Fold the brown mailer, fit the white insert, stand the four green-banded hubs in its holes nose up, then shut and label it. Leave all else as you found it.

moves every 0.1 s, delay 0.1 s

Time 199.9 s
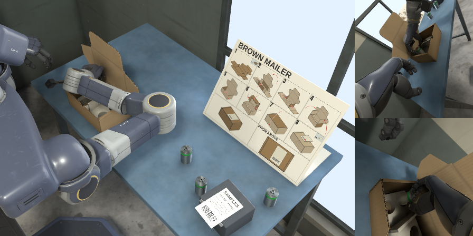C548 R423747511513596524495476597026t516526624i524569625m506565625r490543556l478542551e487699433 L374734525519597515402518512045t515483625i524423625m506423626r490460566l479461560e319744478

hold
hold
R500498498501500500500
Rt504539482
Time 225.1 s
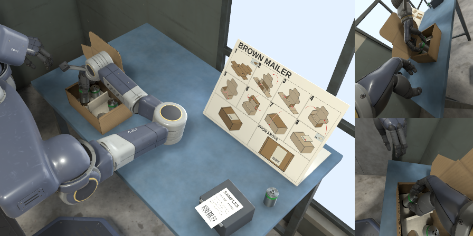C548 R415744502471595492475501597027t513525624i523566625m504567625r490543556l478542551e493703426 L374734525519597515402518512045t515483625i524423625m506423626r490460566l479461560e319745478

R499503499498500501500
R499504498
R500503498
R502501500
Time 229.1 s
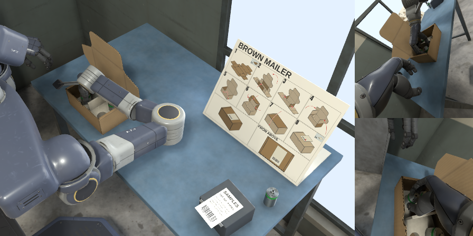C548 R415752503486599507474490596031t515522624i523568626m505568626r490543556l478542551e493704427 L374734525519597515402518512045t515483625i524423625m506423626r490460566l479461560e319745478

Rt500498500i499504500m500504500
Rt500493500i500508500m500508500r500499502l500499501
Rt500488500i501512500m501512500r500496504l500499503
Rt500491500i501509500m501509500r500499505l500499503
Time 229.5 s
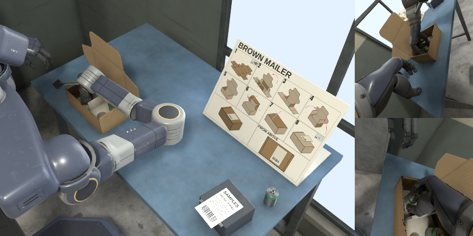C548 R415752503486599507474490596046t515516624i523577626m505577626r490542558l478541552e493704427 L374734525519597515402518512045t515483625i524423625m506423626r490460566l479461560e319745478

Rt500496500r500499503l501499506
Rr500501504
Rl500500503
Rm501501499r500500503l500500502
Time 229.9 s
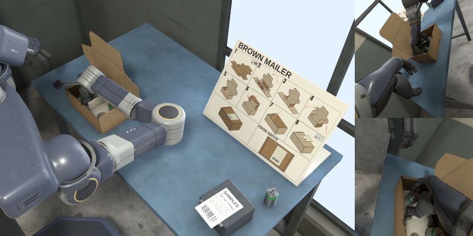C548 R415752503486599507474490596052t515514624i523580626m506581626r490541563l479540558e493704427 L374734525519597515402518512045t515483625i524423625m506423626r490460566l479461560e319745478

Rt499497500i501502499
Rr500500502
Ri501503500r500500502l501499501
Rt499496500i501504500r500499501
Rm500502500r500499501
R500498498
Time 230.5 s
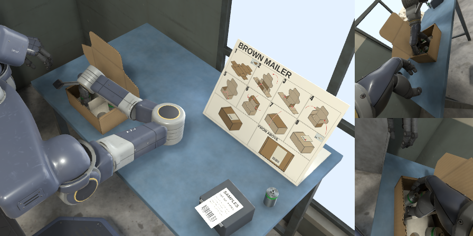C548 R415752503486599506475490596052t515513625i524580625m506581625r490540566l479539560e493704427 L374734525519597515402518512045t515483625i524423625m506423626r490460566l479461560e319745478

R500495498t499496499i501504500
R500490498
R501483498
R501477497i500504500m500499500e501485501
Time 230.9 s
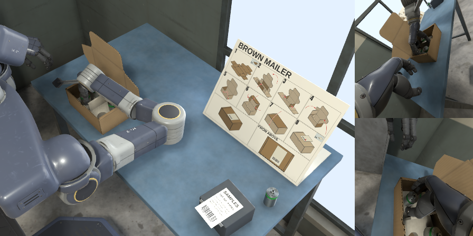C548 R415748503486599507475490596057t515510624i524582625m506582625r490540566l479539560e493702427 L374734525519597515402518512045t515483625i524423625m506423626r490460566l479461560e319745478

R501477497t500501500i500501500e502485500
R502481496i499498500e502490499
R510485488499501500500t500502500e510492490
R523486474499503500500e519493477
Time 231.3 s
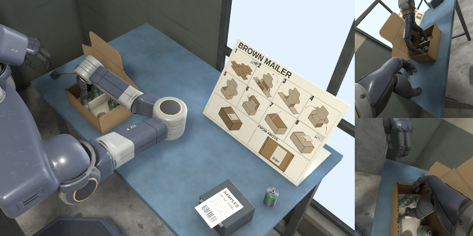C548 R419739499486599506476490596055t515511624i524582625m506581625r490540566l479539560e495696425 L374734525519597515402518512045t515483625i524423625m506423626r490460566l479461560e319744477

R535489462499503500500e529495461
R542493456499503500500e530498451
R546497454498502499500e529501442
R547499455498502499500e525502436
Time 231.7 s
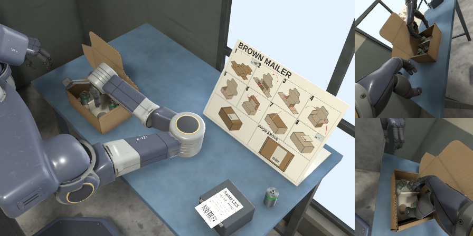C548 R438736480487599506480492598055t515512624i523582625m506581625r490540566l479539560e508695404 L375734525519597515402518512045t515483625i524423625m506423626r490460566l479461560e319744477

R548500456498502500500e518504432
R550500457498502500500e511505428
R551499458e503507426
R552500460499501500500e494509431
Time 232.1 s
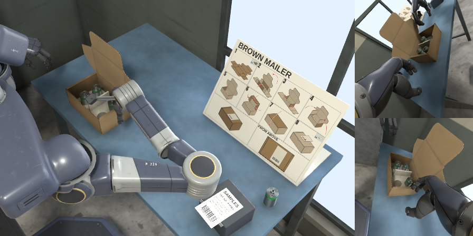C548 R459736462487599505483493598055t515512624i523582625m506581625r490540566l479539560e513698372 L374734525519597515402518512045t515483625i524423625m506423626r490460566l479461560e319745478

R553500462498502500500e489510434
R554500463e484510441
R555500464499501499500
R556500466498502499500
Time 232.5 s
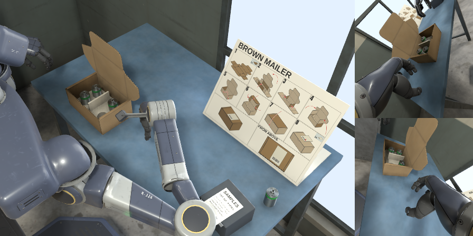C548 R480736448488599504485494599055t515512624i523582625m506581625r490540566l479539560e506703346 L375734525519597515402518512045t515483625i524423625m506423626r490460566l479461560e319745478

R556500467e483508470
R557501468499502500500e485505477
R557500469499502500500e489504484
R557500470498502499500e494501491
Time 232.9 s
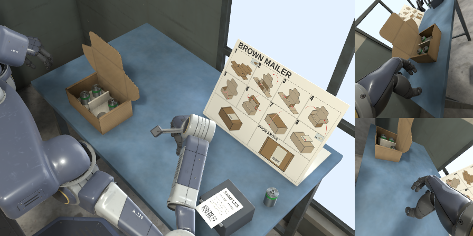C548 R506736434487599503488496599055t515512624i523582625m506581625r490540566l479539560e499706335 L375734525519597515402518512045t515483625i524423625m506423626r490460566l479461560e319745478

R557501470e498499497
R558501471499502499500e501497501
R558501471499502499500e504494504
R557501471498502499500e507492508
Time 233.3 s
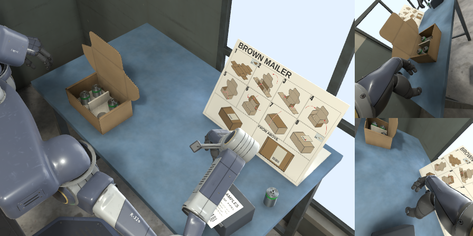C548 R531737421488599501491497600055t515512624i523582625m506581625r490540566l479539560e499705334 L375734525519597515402518512045t515483625i524423625m506423626r490460566l479461560e319745478

R556501471498502499500e510492513
R557501471498502499500e511491517
R555504471498503499500e515488522
R552507472498503499500e515488526
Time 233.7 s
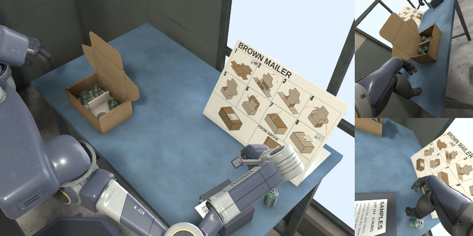C548 R556738408488599500494500600055t515512624i523582625m506581625r490540566l479539560e504701342 L375734525519597515402518512045t515483625i524423625m506423626r490460566l479461560e319745478

R541510478498503499500e512491525
R523513487
R510511494499501498500
R503506498
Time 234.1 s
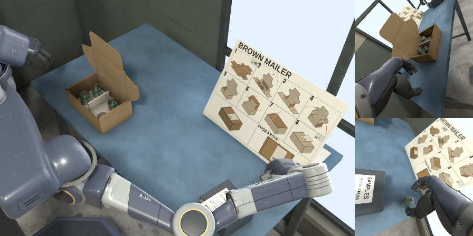C548 R569744401489599499497501600055t515512624i523582625m506581625r490540566l479539560e508700349 L375734525519597515402518512045t515483625i524423625m506423626r490460566l479461560e319745478

hold
hold
hold
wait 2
R498499501
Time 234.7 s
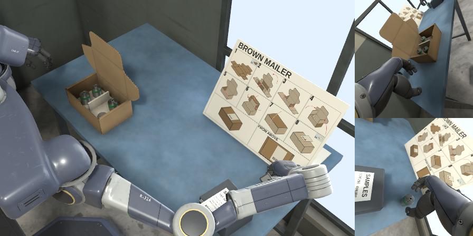C548 R569744401490599498497502600055t515512624i523582625m506581625r490540566l479539560e508700349 L375734525519597515402518512045t515483625i524423625m506423626r490460566l479461560e319745478

hold
hold
hold
R500507499500501501500t500509500i500492500m500492500
R500514499t500512500i500488500m500489500
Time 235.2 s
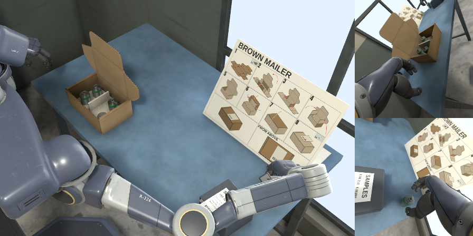C548 R569745402489599498498502600051t515513624i523580625m506579625r490540566l479539560e508701349 L375734525519597515402518512045t515483625i524423625m506423626r490460566l479461560e319745478

R500517500t500512500i500488500m500489500
R499515499t500509500i500488500m500489500
R499511499i500493500m500490500
R499507499t501511498i499496499m500495498r500500499l500501498
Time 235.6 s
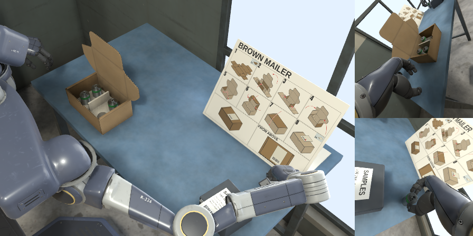C548 R569752402489599498498501600030t515523624i524567626m506568626r490540566l479539560e508704350 L375734525519597515402518512045t515483625i524423625m506423626r490460566l479461560e319745478

Rt503527491i498491496m499489494r500500497l500500497
Rt504539484i498485494m499484492
R500502499i498484494m499483492r500500497l501500497
Rt504538484i498480494m499479492r500500497
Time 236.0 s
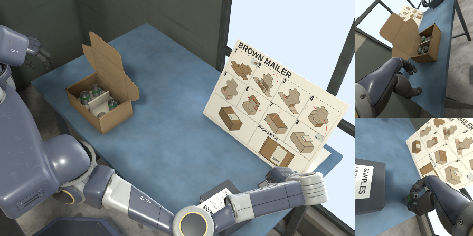C548 R569752402489599498498501600027t516526624i524567625m506569625r490540563l479539557e507704350 L375734525519597515402518512045t515483625i524423625m506423626r490460566l479461560e319745478

Rr500500497l501501498
Rr500500497l500500498
Rr500500497l500500498
hold
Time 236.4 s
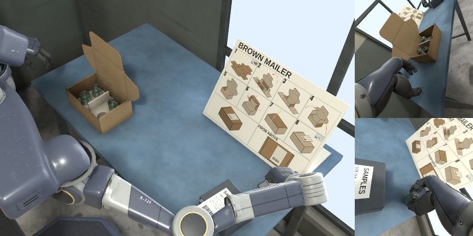C548 R569752402489599498498501600026t516526624i525566625m505568625r491540560l479540554e507704350 L374734525519597515402518512045t515483625i524423625m506423626r490460566l479461560e319745478

Rr500501498l500501498
hold
hold
R500495500t503538483r499501499l500501499
R498488502
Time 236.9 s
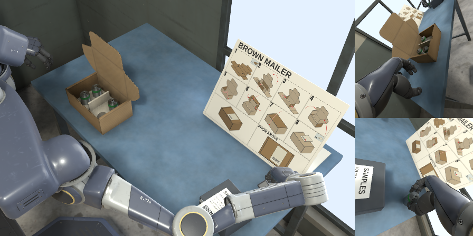C548 R569752402489599498498502600026t515526624i525566625m505568625r490541557l479541552e508704350 L375734525519597515402518512045t515483625i524423625m506423626r490460566l479461560e319745478

R489481511499500500500
R478479521499499501500m501479490r500501499l500501499e498493492
R468484530499499502500e496497491
R461489535e496502491
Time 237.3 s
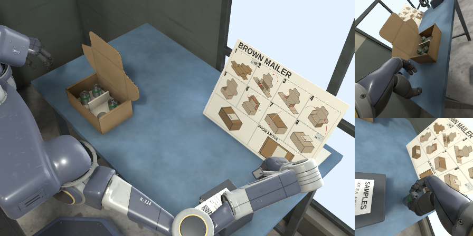C548 R561745410487599496497503600026t514526624i525565625m507569625r490542556l478542551e506703347 L375734525519597515402517512045t515483625i524423625m506423626r490460566l479461560e319744478

R457491535499500501500e496504492
R455491533499499501500e497502494
R454491530e498499495
R454490528500500501500e499498497
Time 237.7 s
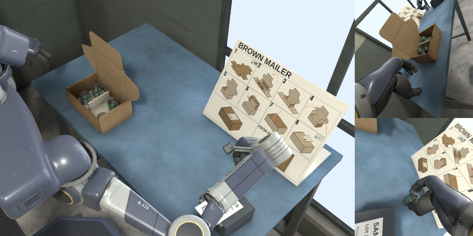C548 R542742425486599494496505600026t514526624i525565625m507569625r490542556l478542551e505703343 L375734525519597515402517512045t515483625i524423625m506423626r490460566l479461560e319745478

R453488527500500502500e500496499
R452487526499499502500t506538483r500501500
R451487525
R451487524e504493506
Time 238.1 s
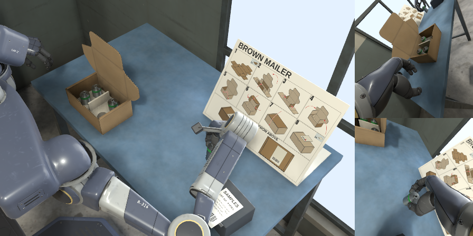C548 R521738437485599493495506600026t514526624i525565625m507569625r490543556l478542551e505702344 L375734525519597515402517512045t515483625i524423625m506423626r490460566l479461560e319744478

R451486522500500501500e505491508
R451486521e506488511
R451485521499499501500t507538483i495482493m498478490e508486515
R450485520499499502500e509485521
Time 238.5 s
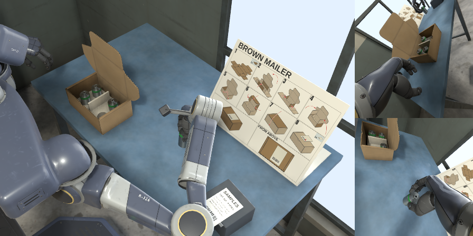C548 R499732447484598492494507600026t514526624i525565625m507569625r490543556l478542551e508696349 L375734525519597515402518512045t515483625i524423625m506423626r490460566l479461560e319744477

R450486520e509484523
R451486520500500501500e508482527
R451486520499500501500e508482533
R450486520e506480538
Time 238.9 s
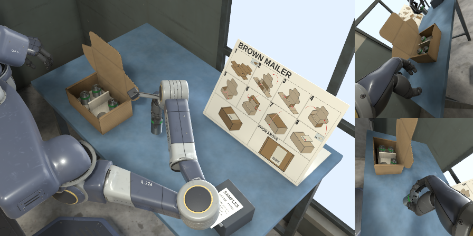C548 R477727456482598490494509599026t517526624i523566625m505568625r490543556l478542551e512688361 L375734525519597515402518512045t515483625i524423625m506423626r490460566l479461560e319744478

R450487521500499501500e504481541
R451489521500499502500e501481543
R451492523499499502500e498482548
R453495526t503538484e493483553
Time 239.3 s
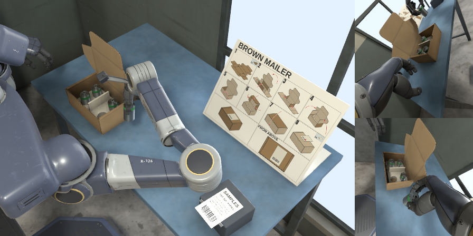C548 R455723466480597489492510599026t517526624i523566625m505568625r490543556l478542551e512680381 L375734525519597515402518512045t515483625i524423625m506423626r490460566l479461560e319744478

R455500529499500502500e489488554
R458505531499499502500e486495553
R466514533499499502500e485503548
R475523531499499502500e486511540
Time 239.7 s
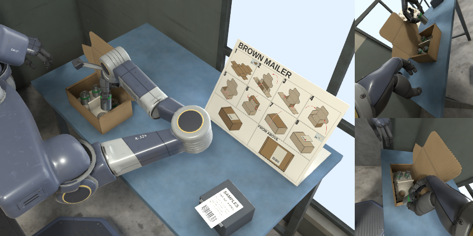C548 R437726480478597486490512599026t516526624i523566625m505568625r490543556l478542551e506677404 L374734525519597515402518512045t515483625i524423625m506423626r490460566l479461560e319745478

R486529521499499502500e491517526
R495531510t502538483i498481493e497518512
R500526503e500514504
R501518500e501510501
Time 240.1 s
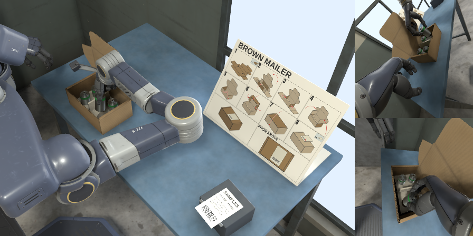C548 R433739487476596484489513599026t515526624i523566625m505568625r490543556l478542551e504684412 L375734525519597515402518512045t515483625i524423625m506423626r490460566l479461560e319745478

R501509499e501506500
R500501498e501501499
Re500500500
hold
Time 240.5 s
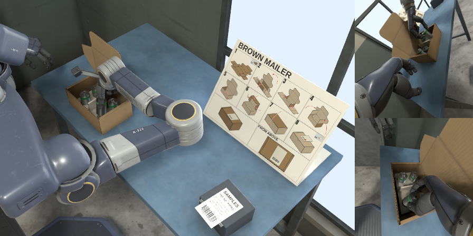C548 R433742486477596485489513599026t515526624i524566625m505568625r490543556l478542551e504685412 L374734525519597515402518512045t515483625i524423625m506423626r490460566l479461560e319744477

hold
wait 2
R501498499
R501498498
hold
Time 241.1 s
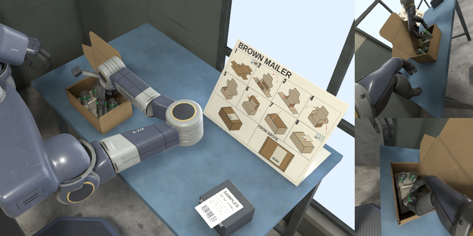C548 R433742486477596485489513599026t515526624i524566625m505568625r490543556l478542551e504685412 L374734525519597515402518512045t515483625i524423625m506423626r490460566l479461560e319744477

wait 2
R500499499
R499502498
R499503498501500501500
R499503497
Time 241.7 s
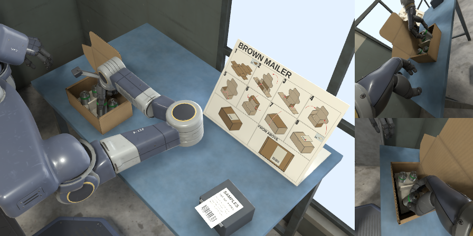C548 R433743486476596485489513599026t515526624i524566625m505568625r490543556l478542551e504686412 L374734525519597515402518512045t515483625i524423625m506423626r490460566l479461560e319744477

R500504497t502537483
R500504498
R501502500501500500500
R502499501502500499500
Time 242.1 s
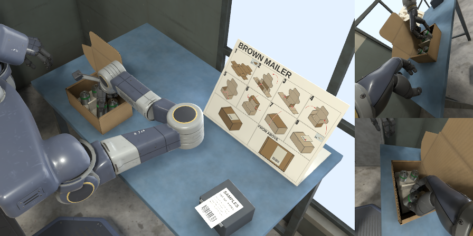C548 R433745486476596486489512599026t513526624i524565625m505569625r490543556l478542551e505688411 L374734525519597515402518512045t515483625i524423625m506423626r490460566l479461560e319744477

R501499500503500497500
R499501498504500496500e498493502
R498502496504500495500
R497502496505500495500
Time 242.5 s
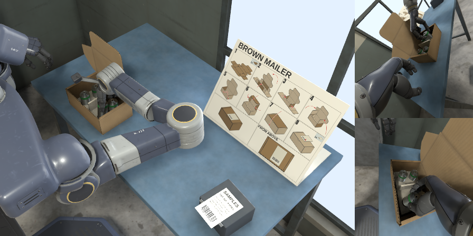C548 R433746486481598491490507599026t513526623i524565625m506569625r490543556l478542551e504686412 L374734525519597515402518512045t515483625i524423625m506423626r490460566l479461560e319745477

R497502496505500495500t505538484
R498501497503500497500
hold
hold
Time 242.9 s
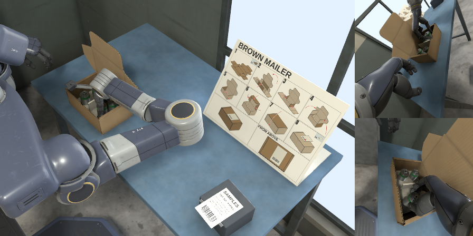C548 R432747485485599495490503599026t513526624i524565625m506569625r490543556l478542551e504685412 L374734525519597515402518512045t515483625i524423625m506423626r490460566l479461560e319744478

hold
R499500498501500498500
R498502496503500496500e497496504
R497503496503500495500e497496505
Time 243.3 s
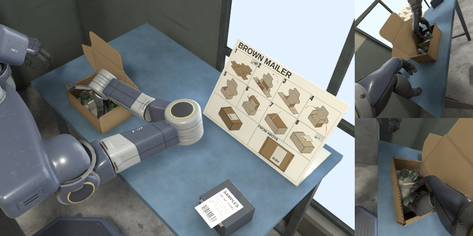C548 R432748485488599497490502599026t513526624i524565625m506569625r490543556l478542551e504685413 L374734525519597515402518512045t515483625i524423625m506423626r490460566l479461560e319744477

R497503497502500497500e496497505
R498503498501500498500
R500503498501500499500t506538484
R500502499
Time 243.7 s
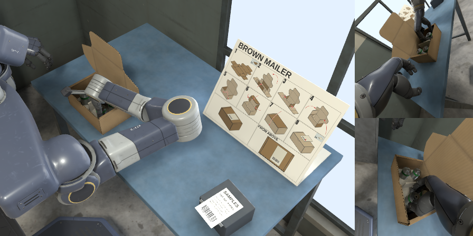C548 R431750485492600499490500600026t513526624i524565625m506569625r490543556l478542551e503684414 L374734525519597515402518512045t515483625i524423625m506423626r490460566l479461560e319745478

R500501499
hold
hold
R500499498t505533487i497484495m500481492
R500500498t502514496i499493498m500492497
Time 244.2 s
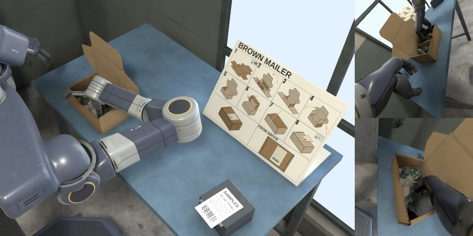C548 R431751485492600499490500600026t514526624i523565625m506569625r490543556l478542551e503685415 L374734525519597515402518512045t515483625i524423625m506423626r490460566l479461560e319745478

Rt500499500i500501500m500501500
Rt500498500i500502500m500502500
Rt500498500i500503500m500503500
Rt500497500i500503500m500503500
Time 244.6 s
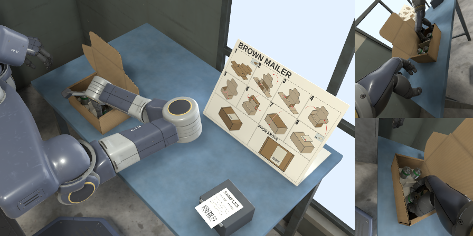C548 R431751485492600499490500600032t514523624i524568625m506571625r490543556l478542551e503685414 L374734525519597515402518512045t515483625i524423625m506423626r490460566l479461560e319745478

Rt500490500i500510500m500510500r500499502l500498503
Rt501491500i500510500r500498506
Rm501504500r500499505l501498506
Rr500499503l500500504
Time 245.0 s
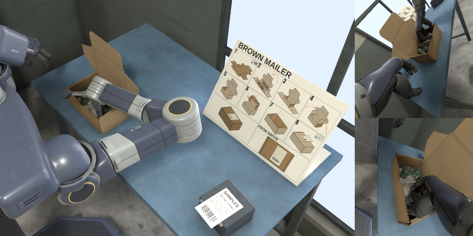C548 R431751485492600499490500600050t515514624i524578625m506580625r490541561l478540554e503685415 L374734525519597515402518512045t515483625i524423625m506423626r490460566l479461560e319745478

Rt500500501r500500502l500500502
Rr500500502l500500502
Rr500500502
R500499499r500500502
R500498499r500500502l501500501
R500494499
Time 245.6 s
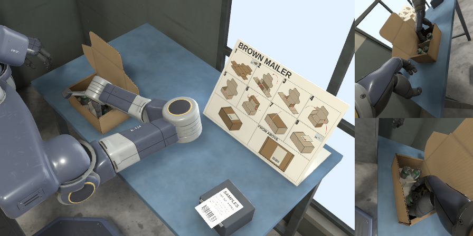C548 R431751485492600499490500600050t515514625i524579625m507579625r490541564l478540558e503685414 L374734525519597515402518512045t515483625i524423625m506423626r490460566l479461560e319745478

R500489499r500499501l500500501
R500482498r500499501l500499501
R500476498e499484497
R500477499
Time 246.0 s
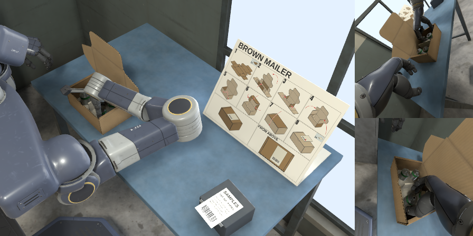C548 R431745485492600499490500600050t515514625i524579625m507579625r490540566l479539559e503681413 L374734525519597515402518512045t515483625i524423625m506423626r490460566l479461560e319745478

R499481499
R500476499
R500467499
R500465498e498481495
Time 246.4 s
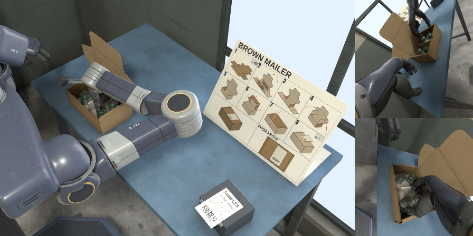C548 R431733485492600499490500600050t515514625i524579625m507579625r490540566l479539560e502675412 L374734525519597515402518512045t515483625i524423625m506423626r490460566l479461560e319745478

R500470498
R500481499
hold
R500499499
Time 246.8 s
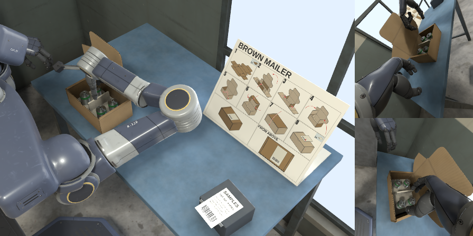C548 R431724485492600499490500600050t515514625i524579625m507579625r490540566l479539560e502671411 L374734525519597515402518512045t515483625i524423625m506423626r490460566l479461560e319744477

hold
hold
B496506499
B489518499
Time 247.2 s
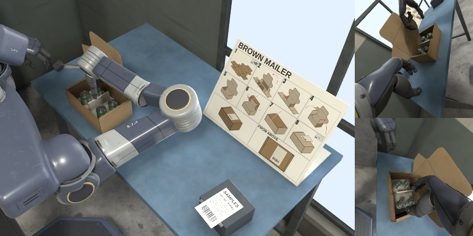C548 R431724485491600499490500600050t515514625i524579625m507579625r490540566l479539560e501671411 L374734525519597515402517512045t515483625i524423625m506423626r490460566l479461560e318744478

B481531498
B476539497
B474543497
B476540497
